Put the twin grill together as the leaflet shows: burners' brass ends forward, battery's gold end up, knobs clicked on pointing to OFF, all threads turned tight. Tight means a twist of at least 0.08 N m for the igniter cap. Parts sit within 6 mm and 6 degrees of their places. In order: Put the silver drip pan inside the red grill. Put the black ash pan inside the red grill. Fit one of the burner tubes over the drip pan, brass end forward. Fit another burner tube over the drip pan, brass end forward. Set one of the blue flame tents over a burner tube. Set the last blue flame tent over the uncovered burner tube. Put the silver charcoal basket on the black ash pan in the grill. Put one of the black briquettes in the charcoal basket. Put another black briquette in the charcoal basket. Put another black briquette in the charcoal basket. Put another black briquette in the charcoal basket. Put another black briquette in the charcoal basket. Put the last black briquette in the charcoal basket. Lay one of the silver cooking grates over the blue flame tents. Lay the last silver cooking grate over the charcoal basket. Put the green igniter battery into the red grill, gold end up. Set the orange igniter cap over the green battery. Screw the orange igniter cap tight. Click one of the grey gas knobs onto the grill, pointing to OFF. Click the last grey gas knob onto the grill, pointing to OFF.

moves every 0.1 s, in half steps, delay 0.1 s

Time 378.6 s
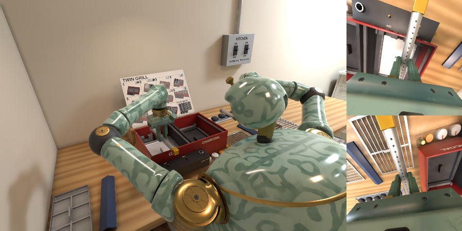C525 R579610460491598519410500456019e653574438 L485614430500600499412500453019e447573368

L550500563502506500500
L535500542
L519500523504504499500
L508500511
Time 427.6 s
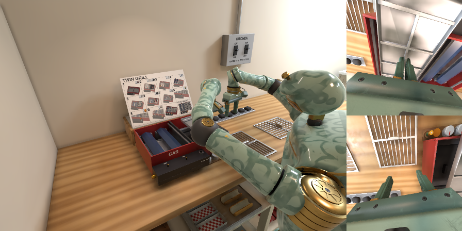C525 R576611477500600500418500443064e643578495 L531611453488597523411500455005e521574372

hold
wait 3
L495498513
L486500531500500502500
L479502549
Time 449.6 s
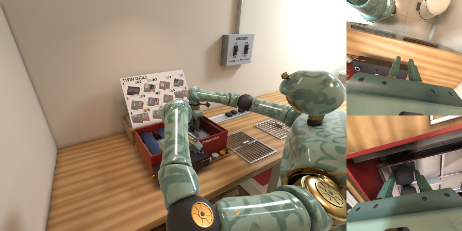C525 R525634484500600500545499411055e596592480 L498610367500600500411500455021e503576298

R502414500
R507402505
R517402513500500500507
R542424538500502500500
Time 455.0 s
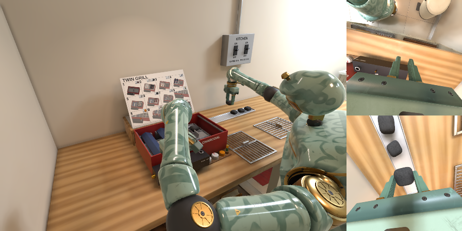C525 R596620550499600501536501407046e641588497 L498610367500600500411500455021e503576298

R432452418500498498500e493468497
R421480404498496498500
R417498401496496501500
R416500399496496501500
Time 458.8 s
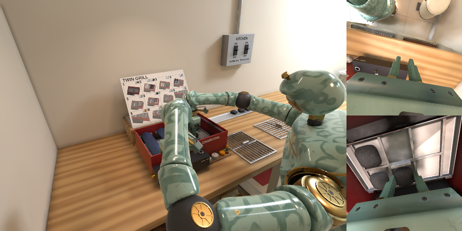C525 R519636462500600500546500411046e590590474 L498610367500600500411500455021e503576298

hold
hold
R500500500500500500510
R500500500500500500509
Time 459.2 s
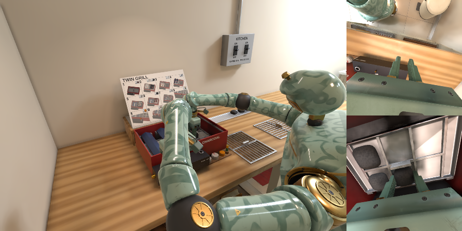C525 R519637462500600499546500411048e590590474 L498610367500600500411500455021e503576298

hold
hold
R502488498
R502470500
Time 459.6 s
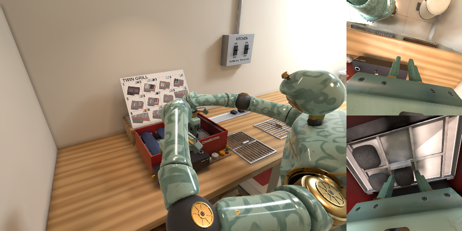C525 R518636462500600499546500411055e590590474 L498610367500600500411500455021e503576298

R502444500
R502420498
R505404503500502500500
R509394513500506500500
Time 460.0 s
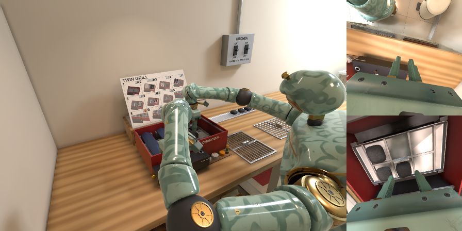C525 R519620462500600499545500411055e590580471 L498610367500600500411500455021e503576298

R524412538499518504507
R548444574497532507500
R563474601497542507500
R565492609498546509500
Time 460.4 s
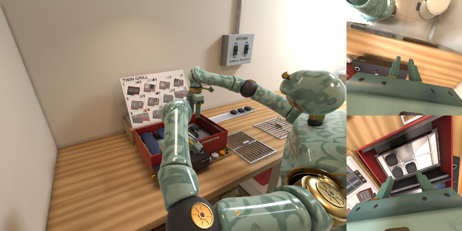C525 R528606477495600499524500403062e600572478 L498610367500600500411500455021e503576298

R565498607498546509500
R567498607500548508500
R569498608502548510500
R567498611502546510500
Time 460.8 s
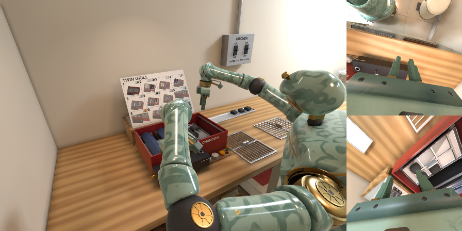C525 R542606502488599501488500401062e617574488 L498610367500600500411500455021e503576298

R567500611502546508500
R567500609504546507500
R567502611506548509500
R567510609506546509500
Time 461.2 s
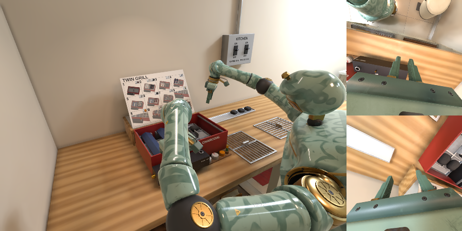C525 R556607527483598509453500412062e628576493 L498610367500600500411500455021e503576298

R558536596506540507500
R546572574505532503500
R528594547504520501500
R513598522502508502500
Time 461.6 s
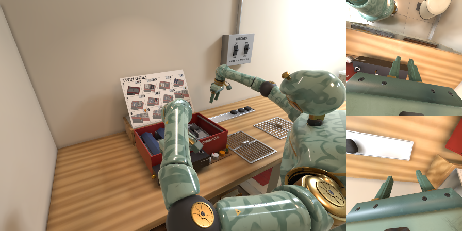C525 R566621544483597516433500426062e635584495 L498610367500600500411500455021e503576298

R503580505
R500552498
R499528496
R502510498
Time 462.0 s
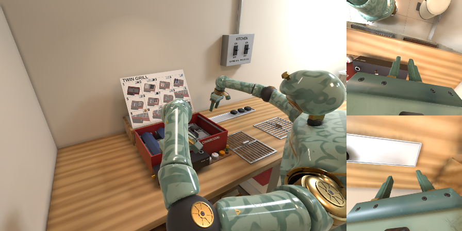C525 R567634545482597516433500426062e637590496 L498610367500600500411500455021e503576298

hold
hold
hold
B498497497
B494488487
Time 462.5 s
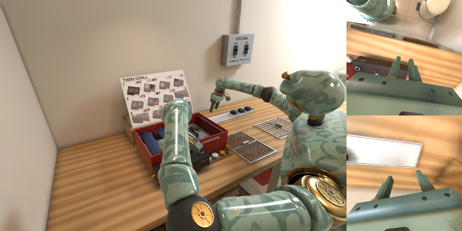C525 R567634544482597516433500426062e639590497 L498610367500600500410500455021e504576299

B490476474
B486468465
B484467463
B485470467
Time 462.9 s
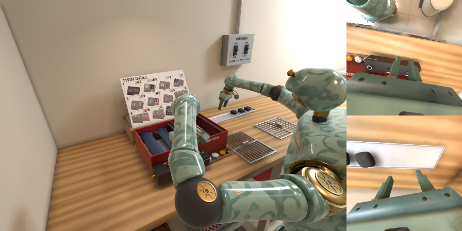C525 R595634556484597517427500432062e664590502 L510610385500600500407500463021e511576319

B490478476
B495489488
hold
hold
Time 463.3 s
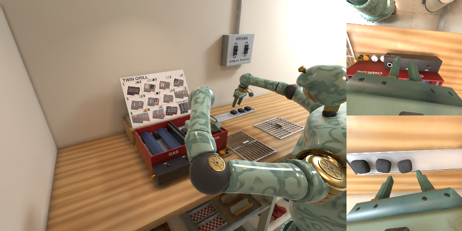C525 R614634562484597518423500436062e677590504 L520610396500600500405500469021e515576327

hold
R504500501500502500500
hold
hold
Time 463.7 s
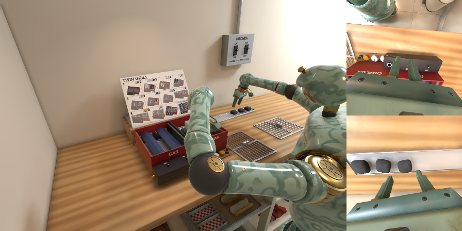C525 R614634562485597519422500437062e677590504 L520610396500600500405500469021e515576327

hold
hold
hold
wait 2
R496516501
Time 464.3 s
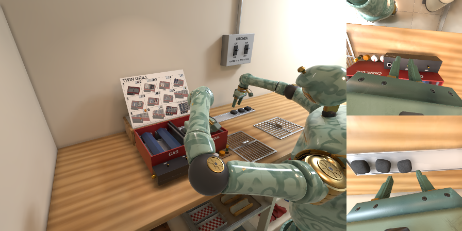C525 R613634562485597519422500437062e676590504 L520610396500600500405500469021e515576327

R493534504
R491548506
R493552507
R497544505
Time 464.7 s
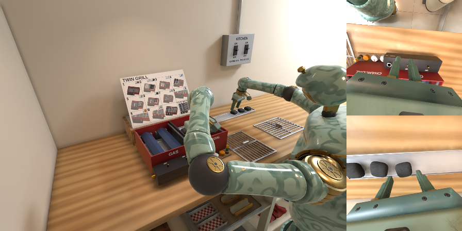C525 R611644563485597518422500437062e674594504 L520610396500600500405500469021e515576327

R498530502
R500514500
R500504500500502500460
R500500500500502500460
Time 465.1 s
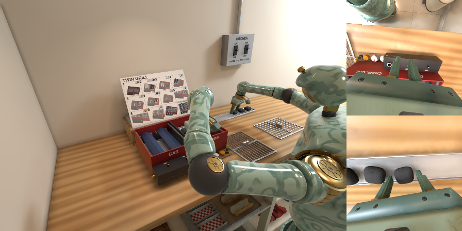C525 R611648563485597518422500437060e673596504 L520610396500600500405500469021e515576327

R500500500500500500460
R502498500502500500490
R502498500502500500490
R502498500500500500490
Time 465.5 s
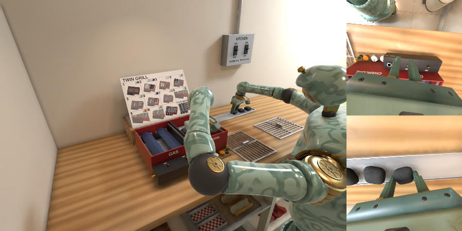C525 R611648563485597519422500437046e674596504 L520610396500600500405500469021e515576327

hold
R500498498
hold
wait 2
R500480500
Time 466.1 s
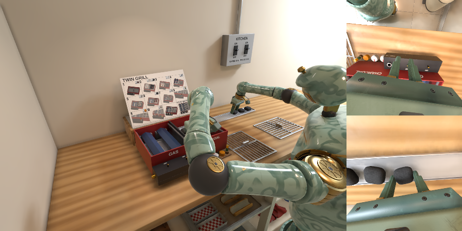C525 R611648563485597519422500437046e674596504 L520610396500600500405500469021e515576327

R500460500
R502438498
R502420498
R499410496500498500500
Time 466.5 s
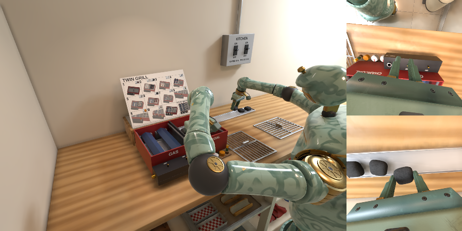C525 R611636563485597519422500437046e673591504 L520610396500600500405500469021e515576327

R492406489500496500500
R476408470500488500500
R454416446500476500500e482456493
R436444423500468500500
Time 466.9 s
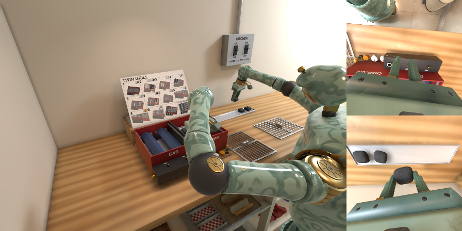C525 R606616557483597518429500430046e670582503 L520610396500600500405500469021e515576327

R420474408498462500500
R417494403498460498500
R417500401498458498500
R417500401498458500500
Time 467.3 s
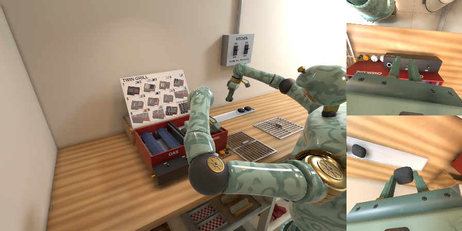C525 R588612536479597512453500412046e663580502 L520610396500600500405500469021e515576327

R417500401500458502500
R417500401500460500500
R419500400498460500500
R419500402498458500500
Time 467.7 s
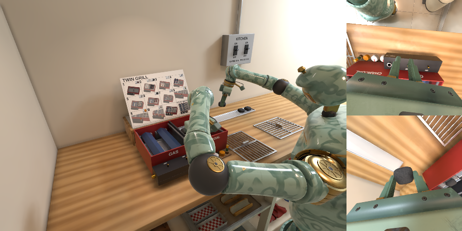C525 R570613514477597504482500402046e651580499 L520610396500600500405500469021e515576327

R419498402500458502500
R419498402500460502500
R419498402500460500500
R419498402500460500500
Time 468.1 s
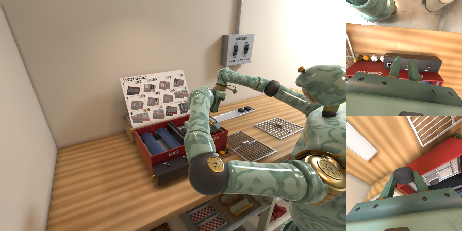C525 R549613489477597495518500402046e634580492 L520610396500600500405500469021e515576327

R422498406500460502500
R432498416500466502500
R443500430500472502500
R462498453500480502500
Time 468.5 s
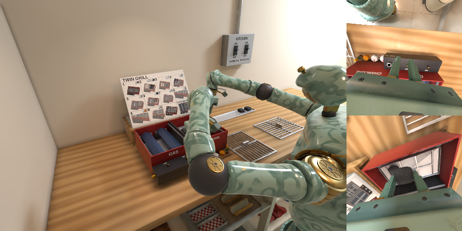C525 R536613473479597490540499408046e617580479 L520610396500600500405500469021e515576327

R478498474500490502500
R492498489500496502500
R497498495
R500498498500498500500
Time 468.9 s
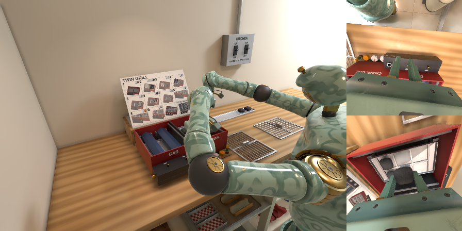C525 R533613469479597489545500411046e614580475 L520610396500600500405500469021e515576327

hold
hold
R502498498
hold
hold
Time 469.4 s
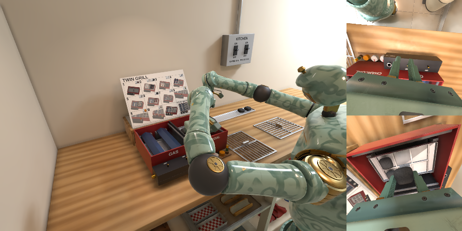C525 R533613469479597489546500411046e614580475 L520610396500600500405500469021e515576327

hold
R500512500
R500528500
R500540500
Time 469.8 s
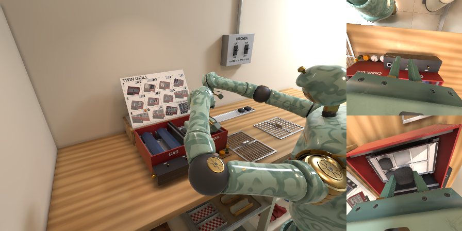C525 R533616469479597489546500411046e614582476 L520610396500600500405500469021e515576327

R500548498
R500556500e502526512
R500562500
R502554500500500500500
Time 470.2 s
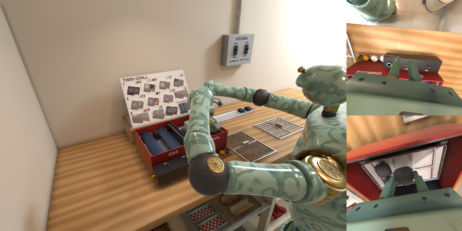C525 R532630469479597489546500411046e615589478 L520610396500600500405500469021e515576327

R502540500
R502528500
R502520498
R502512500
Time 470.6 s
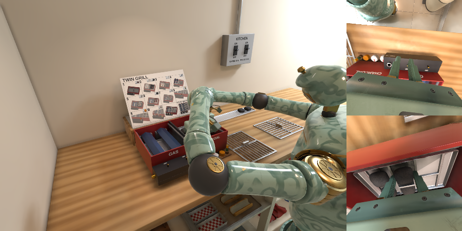C525 R533636469479597489546500411046e616593479 L520610396500600500405500469021e515576327

hold
hold
hold
R500500500502500500510
R500500500502500500508
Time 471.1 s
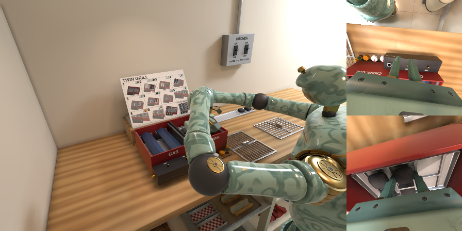C525 R533636469479597489546500411047e616593479 L520610396500600500405500469021e515576327

hold
hold
R502488500
R502470500
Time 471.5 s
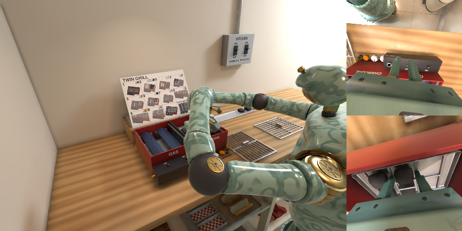C525 R532636469479597489546500411054e616593479 L520610396500600500405500469021e515576327

R500446500
R502424498
R507406503500502500500
R513396512500506500500
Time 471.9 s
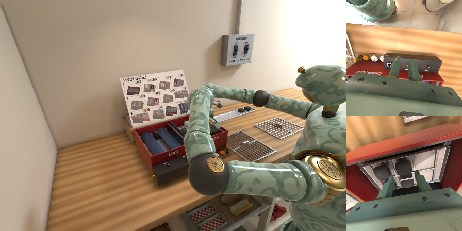C525 R533622469479597489545500411054e615584477 L520610396500600500405500469021e515576327

R533412532500518500507
R562444563500534500500
R583476585498544500500
R590492594498550500500
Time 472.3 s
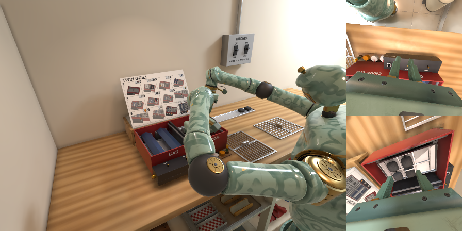C525 R544606482476597494524500403061e626576486 L520610396500600500405500469021e515576327

R590498592500550498500
R592500592500550498500
R592502594500550498500
R592502594500550498500
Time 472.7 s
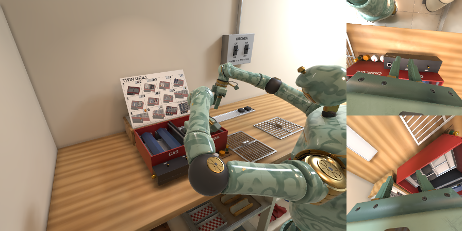C525 R564606503476597504486500401061e646576497 L520610396500600500405500469021e515576327

R592502594500550498500
R592502592500550500500
R592500592500550500500
R592500592500548498500
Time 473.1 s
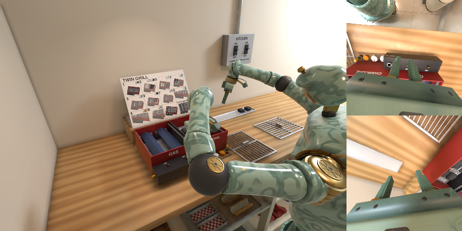C525 R584606524479597512449500414061e663576501 L520610396500600500405500469021e515576327

R592500592500548498500
R592500590500550500500
R592498590502550500500e541494500
R592498592502550500500
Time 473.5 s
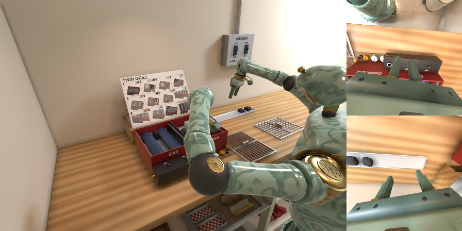C525 R602606542484597518424499435061e673576502 L520610396500600500405500469021e515576327

R592502590500548500500
R591514588500548498500
R579540578502542498500
R561574559502532500500
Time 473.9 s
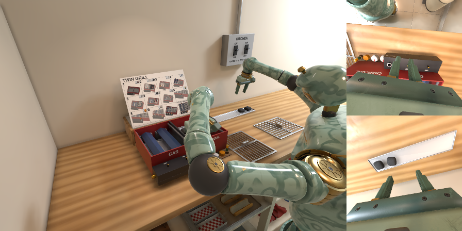C525 R621609562492597522405499468061e677578502 L520610396500600500405500469021e515576327

R538594537502520500500
R517594515502510500500
R502576502502502500500
R500550498
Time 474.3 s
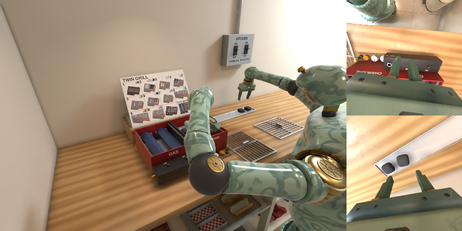C525 R629628569495597523402500481061e681586503 L520610396500600500405500469021e515576327

R500526498
R500510500
hold
hold
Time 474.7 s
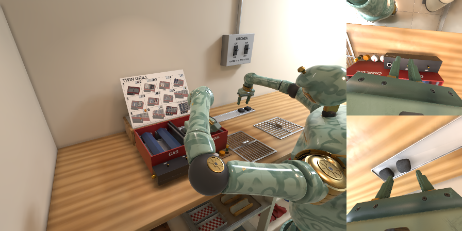C525 R628634569495597523402500480061e681588503 L520610396500600500405500469021e515576327

hold
hold
R500516500
R498534502500502500500
R501548506
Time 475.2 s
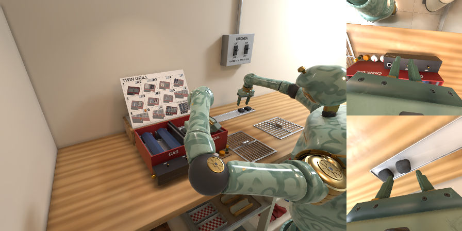C525 R628638569496597523402500481061e681590504 L520610396500600500405500469021e515576327

R499552506e496514501
R501544504
R500530502
R502516502
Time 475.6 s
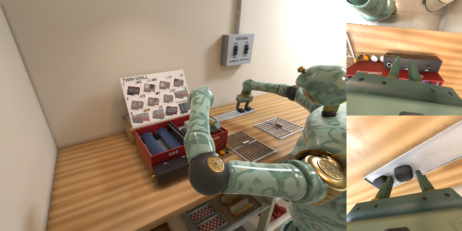C525 R628648570496597523402500481061e680593504 L520610396500600500405500469021e515576327

R500504500502502500460
R500500500502502500460
R502498500500500500460
R502498500500500502490
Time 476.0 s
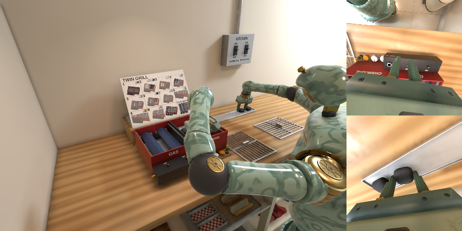C525 R628648570496597524402501482046e680593504 L520610396500600500405500469021e515576327

R500498498500500502490
R500498498500500500490
hold
hold
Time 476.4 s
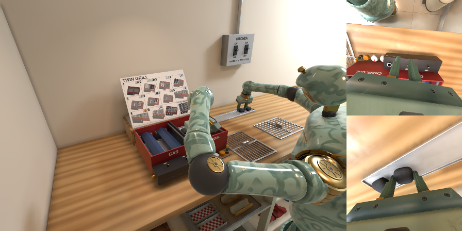C525 R628648570496597524402500482046e680593504 L520610396500600500405500469021e515576327

R502498500
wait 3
R502482498
R502460498
R500438500
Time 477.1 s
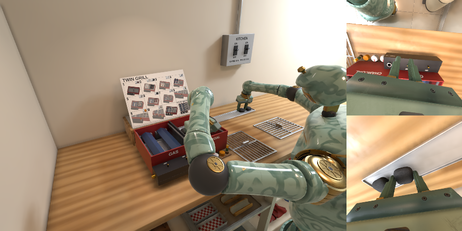C525 R628646570496597524402500482046e680591504 L520610396500600500405500469021e515576327

R500424500
R499414496
R494410491500496500500
R476408472500488500500
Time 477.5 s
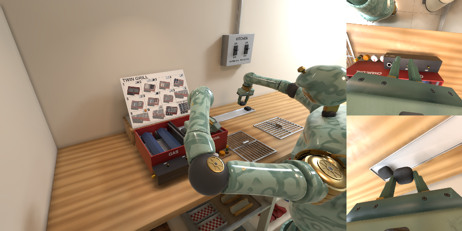C525 R628628570495597524402500481046e679585503 L520610396500600500405500469021e515576327

R457414449500478500500
R439440429500468498500e495470495
R425472413498462498500e493482497
R419492404498460500500e492490500
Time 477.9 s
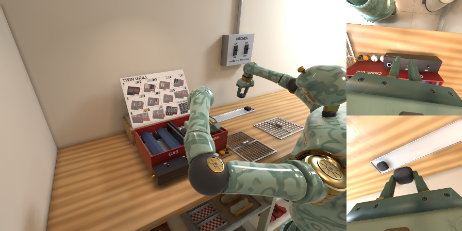C525 R615613555490597523409500459046e678579502 L520610396500600500405500469021e515576327

R417500403498458500500
R419500402498456500500
R417502401498458500500
R417502401498458500500
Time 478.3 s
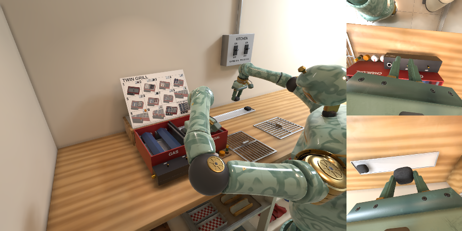C525 R599612537484597519424501436046e673578502 L520610396500600500405500469021e515576327

R417500403498458500500
R419500402500458500500
R419500402500458500500
R419500402498458500500
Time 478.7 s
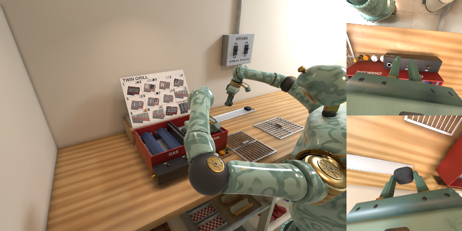C525 R581613515480597513448501415046e661577501 L520610396500600500405500469021e515576327

R421500404498458500500
R421498404500458502500
R421498404500458502500
R421498404500458502500
